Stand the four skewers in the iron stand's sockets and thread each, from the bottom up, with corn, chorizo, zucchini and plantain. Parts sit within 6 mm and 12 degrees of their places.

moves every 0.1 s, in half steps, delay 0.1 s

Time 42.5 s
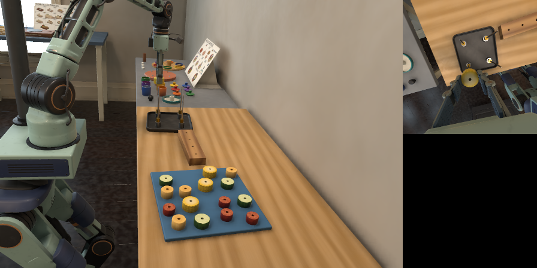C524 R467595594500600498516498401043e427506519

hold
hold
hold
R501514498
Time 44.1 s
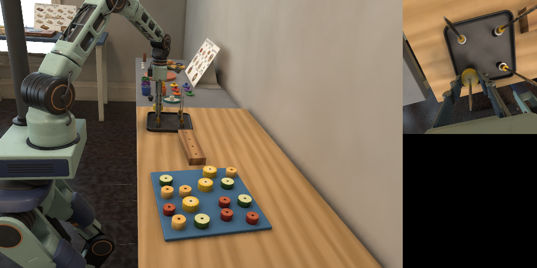C524 R467626594500600499516499401043e431514526

R500502500500498500516
hold
R500502500500500500500
hold
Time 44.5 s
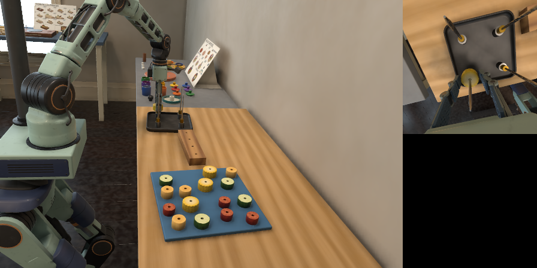C524 R467626594500600499517499402053e431514526

R500494500
R500470500
R500444500
R500418500
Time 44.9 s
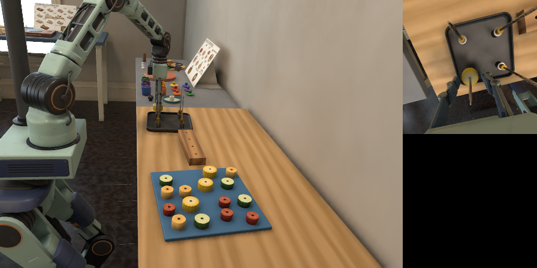C524 R467622594500600499517499401060e431513525

R501400498
R506396487
R512404475
R525428448
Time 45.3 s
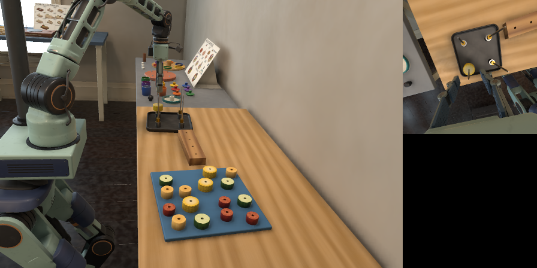C524 R468601593500600500517500401060e428507519

R537452424
R545478411
R547494407
R546500405
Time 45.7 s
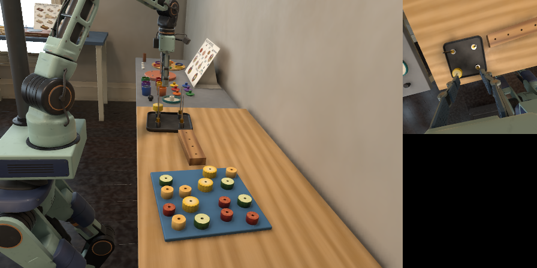C524 R474592579500600500517500401060e427500508

R547500403
R545508406
R545518406
R547524407
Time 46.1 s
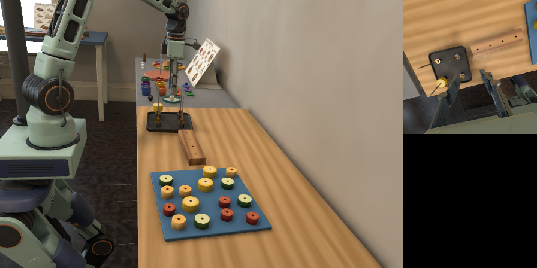C524 R486593555500600500517500401060e427496497

R547528407
R544532410
R543532412
R545534411
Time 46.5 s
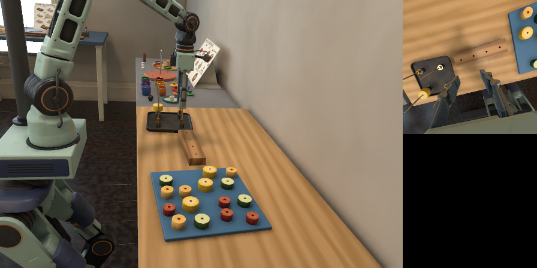C524 R496600535499600500517500401060e428494491

R544536410
R544536410
R543534412
R544536414
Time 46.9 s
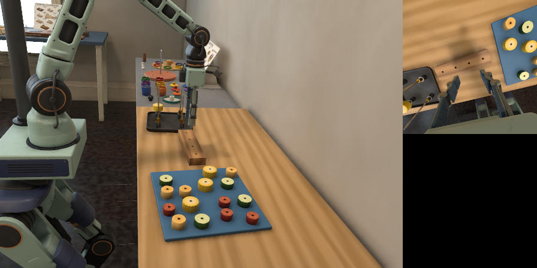C524 R505607515499600500517500401060e433495488

R545538411
R544538410e535516492
R544536410e537518491
R543538412
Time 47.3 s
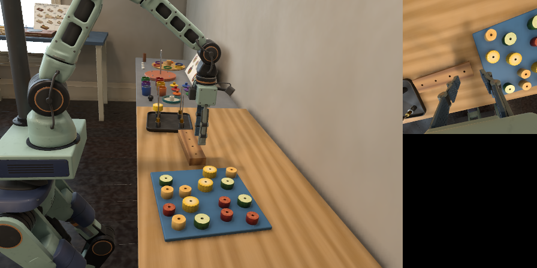C524 R515616495499600500517500401060e441498485

R543538416
R533534432
R524528450
R512516475
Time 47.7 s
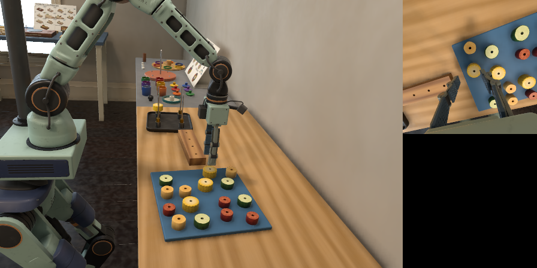C524 R522623480499600500517500401060e451503481

hold
hold
hold
R500522500
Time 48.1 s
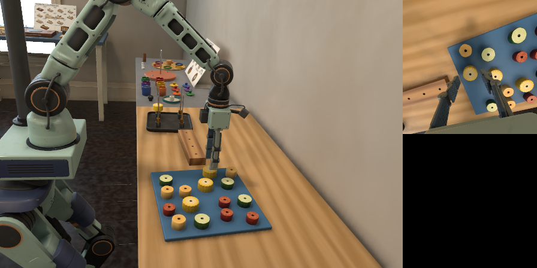C524 R524625477499600500517500401060e453504480

R500542500
R500546500
R500534500
R498518499
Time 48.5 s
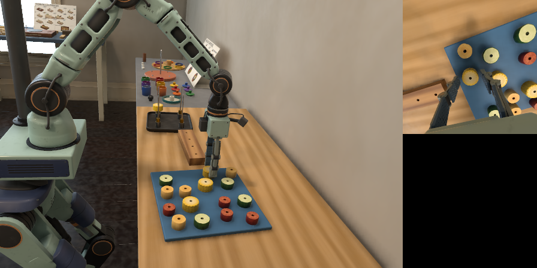C524 R524632477499600500517500401060e456506481

hold
hold
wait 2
R500500500500500500479
hold
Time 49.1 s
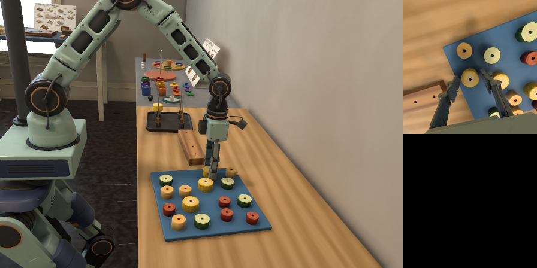C524 R524634477499600500517500401060e457507481

hold
hold
hold
R500500500500500500492
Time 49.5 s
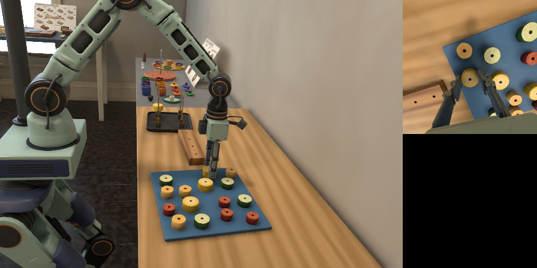C524 R524634477499600500517500401044e457507481

R500484500
R500458500
R497434514
R489424541
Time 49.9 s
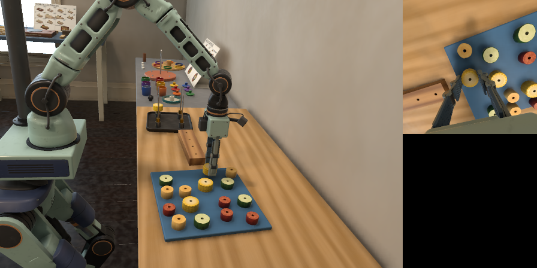C524 R524630477500600500517500401043e455505481

R481432566
R477448584
R474458594
R473462596
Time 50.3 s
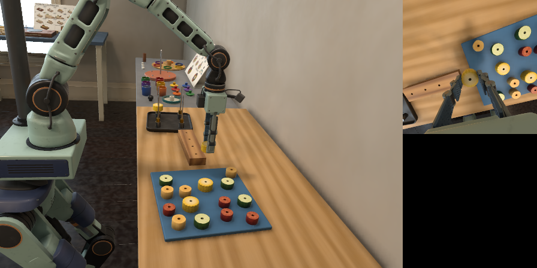C524 R521615490500600500517500401043e445500484

R475462597
R475464597
R474464599
R475464597
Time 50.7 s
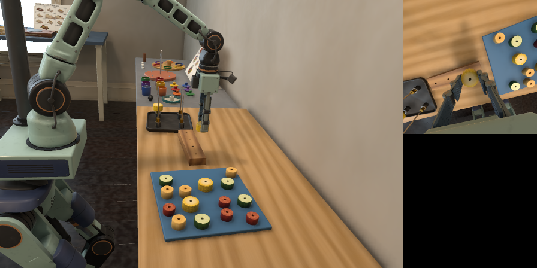C524 R516608508500600499517499401043e439498489

R474464594
R473466596
R474466599
R474468599
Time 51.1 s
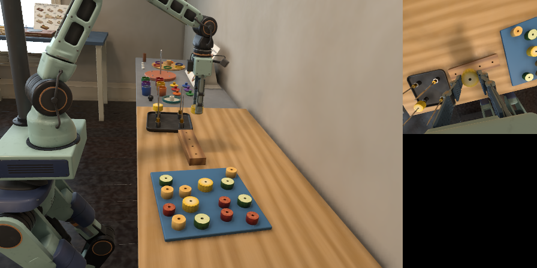C524 R509599532500600499517499401043e437498494

R474472599
R474476599
R473482601
R473492601
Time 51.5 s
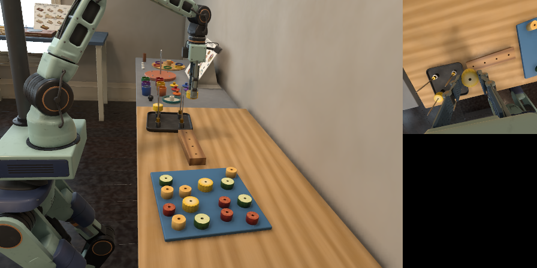C524 R505593551500600499517499401043e437501502

R473498602
R473502602e502534559
R472502604
R473502602
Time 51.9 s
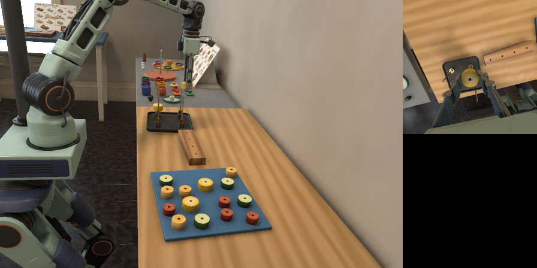C524 R498592577499600499517499401043e438508514

R477508589
R483518567
R490518539
R497508516
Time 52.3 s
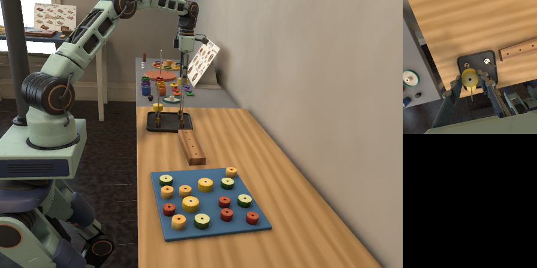C524 R493594596500600498517498401043e440518526

hold
R501500498
hold
R500508500
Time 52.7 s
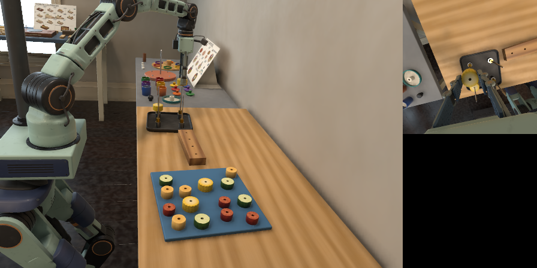C524 R492595598500600499517499401043e440520527

R500522500
R500536500
R500544500
R500556500
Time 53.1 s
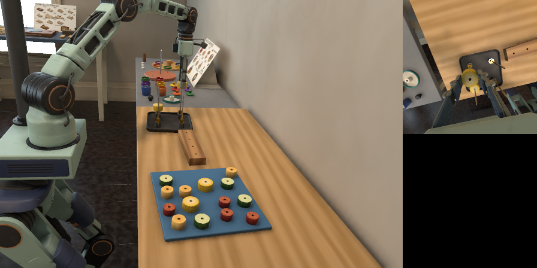C524 R492598598500600499517499401043e441520528

R500572500
R502582501
R500584500
R501570498
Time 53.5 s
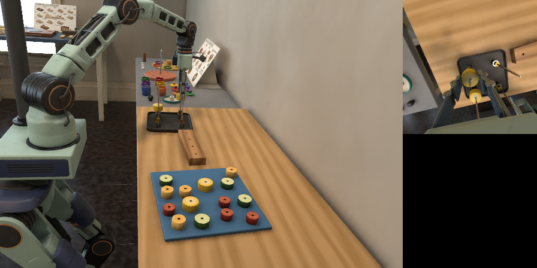C524 R492614598500600499517499401043e442523530

R501548498
R500524500
R500510500
hold
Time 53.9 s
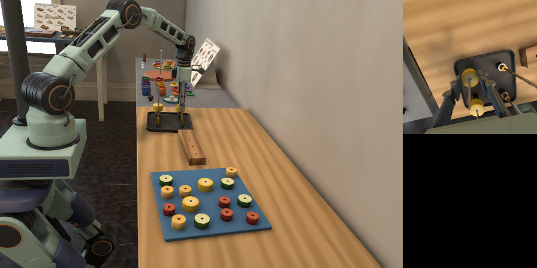C524 R492626597500600499517499401043e443526532

hold
R500502500500500500516
hold
hold
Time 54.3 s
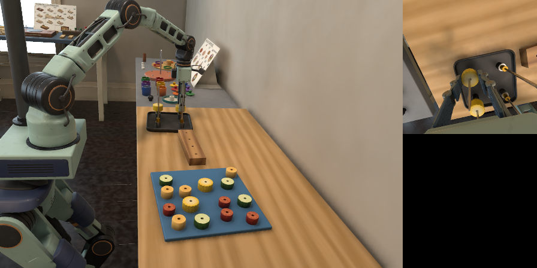C524 R492626597500600499517499401047e443526532

hold
hold
hold
R500484500
R500458500
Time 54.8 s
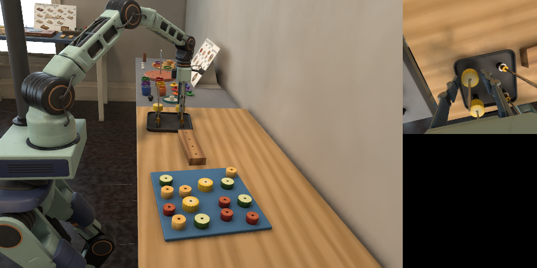C524 R492626597500600499517499401059e443526532

R500428500
R500408500
R501400494
R504400482
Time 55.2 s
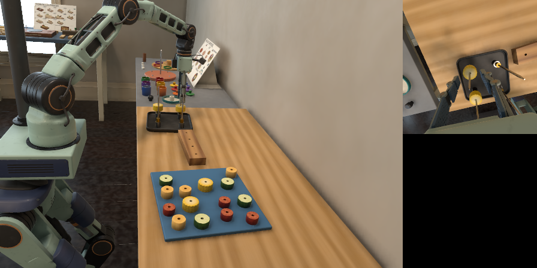C524 R492612598500600500517500401060e441522529

R509416458
R514442429
R518466409
R520486399
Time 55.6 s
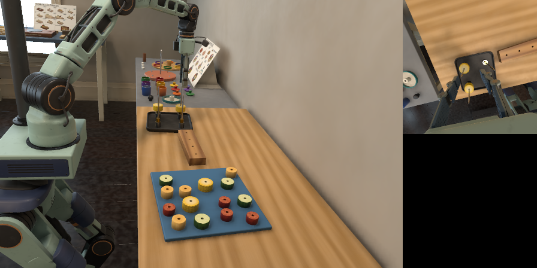C524 R494595591500600500517500401059e439513521

R520498399
R521500397
R521502397
R521508397
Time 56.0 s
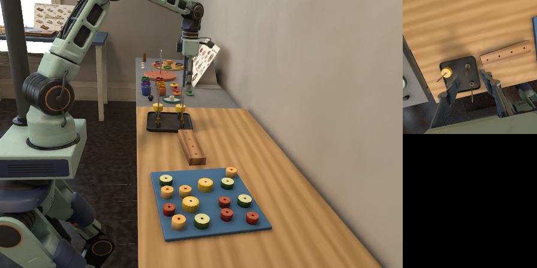C524 R499592566500600500517500401059e436503507

R520516399
R519522400
R520526399
R519528400
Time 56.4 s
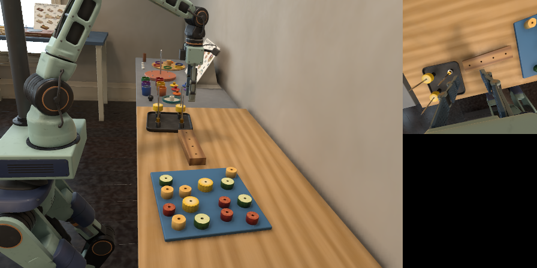C524 R503595544500600500517500401059e434498496

R519530400
R521530401
R520530403
R519532400
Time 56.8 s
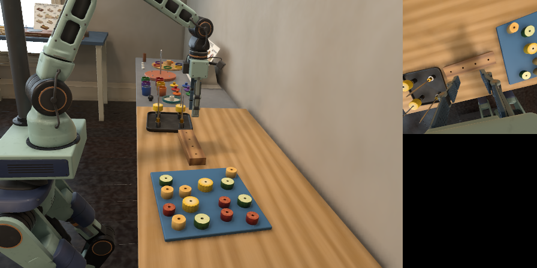C524 R507601524500600500517500401059e434496489

R519532400
R522534400
R521534401
R519534400
